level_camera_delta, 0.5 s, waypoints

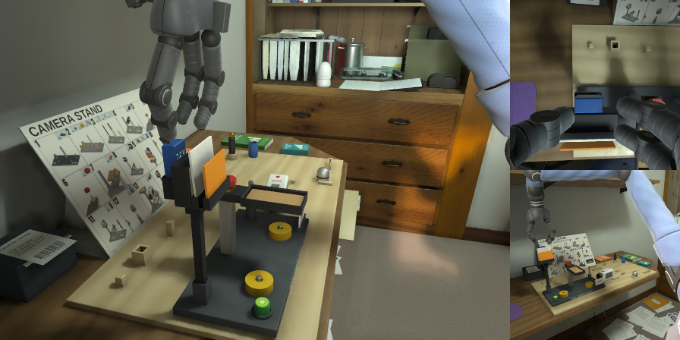R -99 131 488, -16 98 10, 33 -5 94, 41, tips 0 -33 176, 15 31 178, -15 31 178. Base. Camera 461, 0 39 92, 100 0 0

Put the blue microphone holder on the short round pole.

R547491589498530496501t500500500i500500500m500500500 B500500500
